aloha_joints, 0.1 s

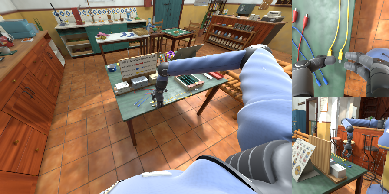R joints 92 50 -106 122 -72 -15 -32, 661 -246 42, 16 3 -99, -97 -19 -17, 22, tips 0 -23 158, 15 22 160, -15 22 160. Torso joints 650. Base. Camera 134 -26 707, 67 -17 -72, -24 -97 0
[1.607, 0.876, -1.851, 2.123, -1.257, -0.261, -0.551, 0.15, 0.000, -0.023, 0.158, 0.015, 0.022, 0.160, -0.015, 0.022, 0.160, 0.650, 0.000, 0.000, 0.000]

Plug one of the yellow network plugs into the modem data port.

[1.575, 0.861, -1.862, 2.099, -1.236, -0.300, -0.521, 0.14, 0.000, -0.024, 0.158, 0.015, 0.021, 0.160, -0.015, 0.021, 0.160, 0.651, 0.000, 0.000, 0.000]
